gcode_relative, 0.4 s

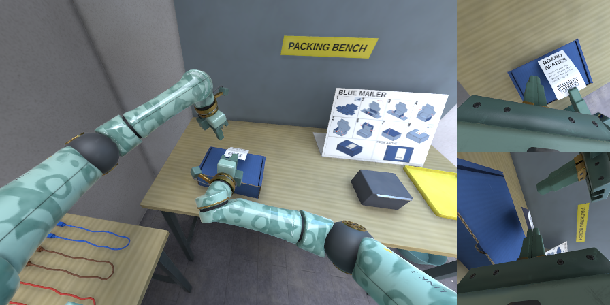R 541 61 1006, 98 -11 -18, 18 -3 98, 0. L 617 127 1034, 23 -22 -95, -69 -73 0, 0. Base. Head 9 43. Camera 139 15 1406, 72 12 -68, 16 -99 0

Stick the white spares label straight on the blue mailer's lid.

T1 G91 G1 X-0.2 Y-0.2 Z-0.8
T2 G91 G1 X5.2 Y-10.5 Z-2.3 A0.5 B0.2 C-1.6 S0.0
